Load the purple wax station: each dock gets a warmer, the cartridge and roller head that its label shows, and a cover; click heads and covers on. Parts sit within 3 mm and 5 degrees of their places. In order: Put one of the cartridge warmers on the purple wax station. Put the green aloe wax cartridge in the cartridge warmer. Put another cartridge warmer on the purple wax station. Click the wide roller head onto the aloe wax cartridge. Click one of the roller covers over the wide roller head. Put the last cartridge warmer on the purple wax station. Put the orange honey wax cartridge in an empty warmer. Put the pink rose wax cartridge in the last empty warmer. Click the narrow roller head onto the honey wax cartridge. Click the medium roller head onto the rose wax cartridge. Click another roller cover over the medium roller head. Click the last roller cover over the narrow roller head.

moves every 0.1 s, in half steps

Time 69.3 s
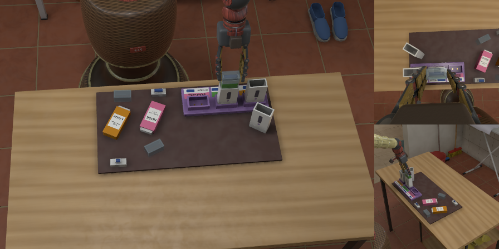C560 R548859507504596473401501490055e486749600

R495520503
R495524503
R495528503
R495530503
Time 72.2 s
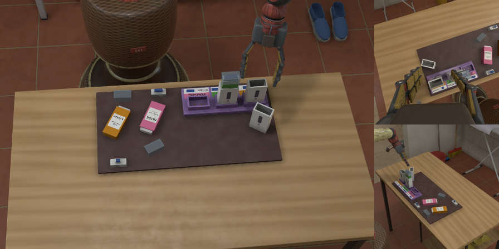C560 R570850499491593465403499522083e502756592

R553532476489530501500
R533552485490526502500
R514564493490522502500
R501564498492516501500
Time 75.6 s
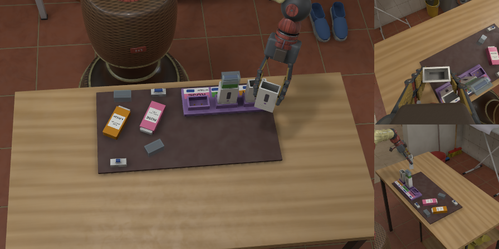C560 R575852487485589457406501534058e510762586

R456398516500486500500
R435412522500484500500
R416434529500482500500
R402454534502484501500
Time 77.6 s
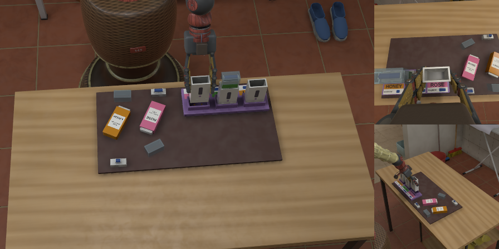C560 R525873504505589454400501490058e476749607

R499504502
hold
hold
hold
R497498503
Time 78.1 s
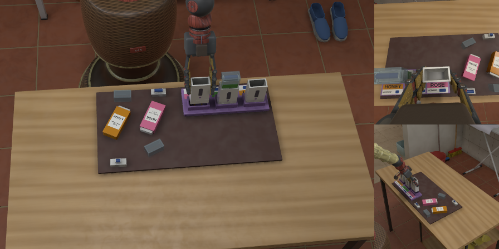C560 R525874504505589454400501490058e476750607

R497502503
R497504503502500501500
R497506503
R499506502
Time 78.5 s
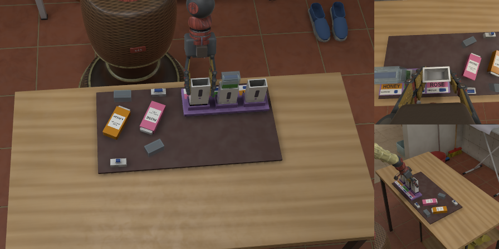C560 R525876505504589455400500490058e477750606

R497506503
R497504503
R496506502
R497506500
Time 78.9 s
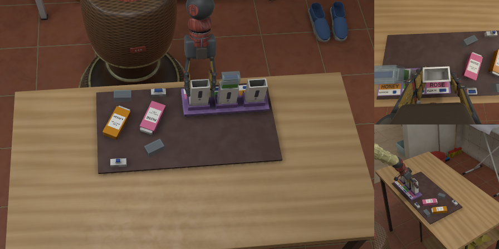C560 R525878505505589455400500490058e478751605

R497508500
R499506502
R497506503
R497506503
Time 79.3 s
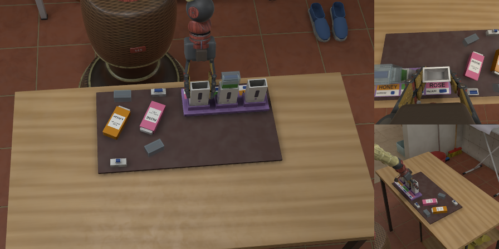C560 R525880505504589455400500490058e478752604

R499506502
R499506502
R497506503
R496504502
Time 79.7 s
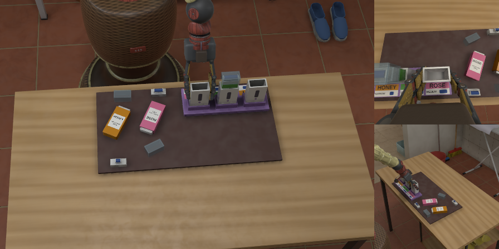C560 R525881505505589454400500490058e479753603

hold
hold
R499496502500500500500
hold
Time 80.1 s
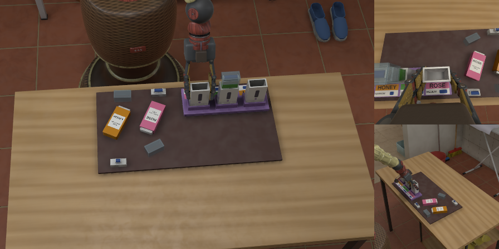C560 R525881505505589455400500490058e479753603

hold
hold
R499498502498500499515
hold
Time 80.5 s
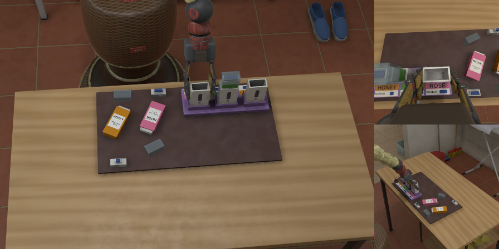C560 R525881504505589454400501490058e479753604

hold
hold
hold
R496496502
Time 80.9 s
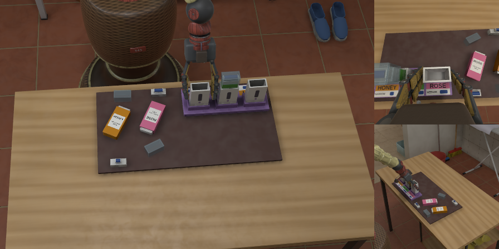C560 R526882504505589454400501490073e479753603

hold
R495484509502500501500
R494466516
R495442525
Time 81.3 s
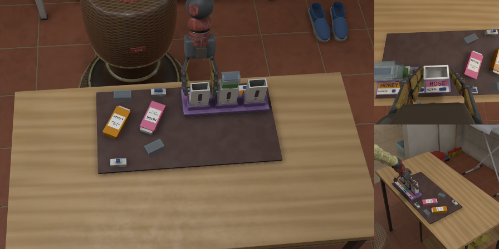C560 R525877507505589455400500490073e477751606

R494426529501502498500
R482418519503504500500
R465420505506508499500
R440444492508514499500
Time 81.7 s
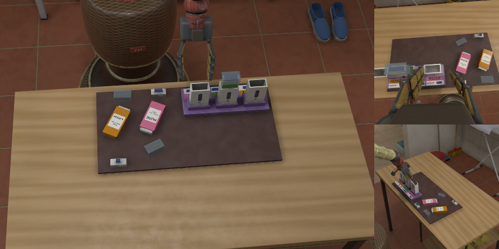C560 R520861509504590456400501494073e471746615

R411476486510516500500
R395496483512518502500
R392498483512520502500
R393498485510520500500
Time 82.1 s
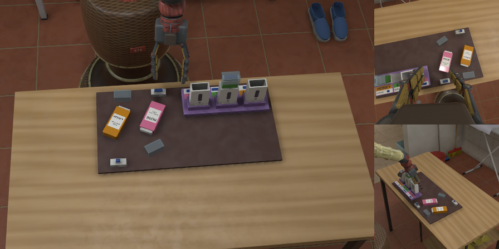C560 R499860505498593464400501508073e467744615

R392498486510520500500
R392500486510520500500
R393502485510522500500
R403516485510520500500
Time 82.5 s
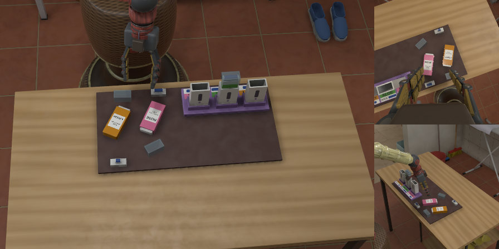C560 R476861502495596472403501523073e465744612

R416534488510518500500
R441550493508516499500
R466562498506512499500
R484568500504510501500
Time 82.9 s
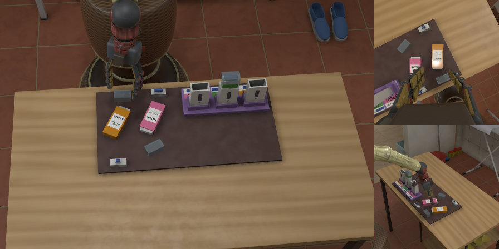C560 R466873500493597479405501533073e463746603

R495570503504510501500
R500566503503508500500
R500558503503506500500
R497542503501504498500
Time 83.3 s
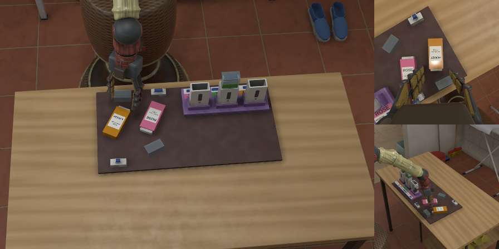C560 R465887500492598482407500538073e464751593

R497522503
R499506504
hold
hold
